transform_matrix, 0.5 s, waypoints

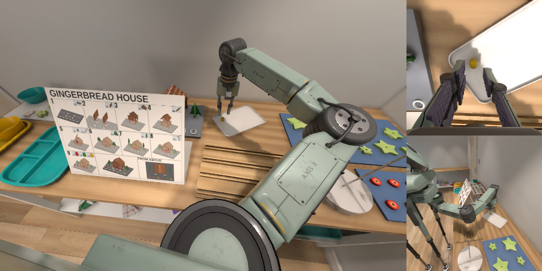R 747 32 919, 0 0 -100, 12 -99 0, 28. Base. Head 13 50. Camera 231 17 1341, 63 14 -77, 22 -98 0
matrix: 0.993 0.118 -0.001 0.747 0.118 -0.993 -0.003 0.032 -0.001 0.003 -1.000 0.919; gripper: 0.028
base: 0.000 0.000 0.000
head: 0.220 0.872

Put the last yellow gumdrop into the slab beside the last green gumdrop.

matrix: 0.993 0.117 0.003 0.747 0.117 -0.993 -0.003 0.034 0.002 0.004 -1.000 0.880
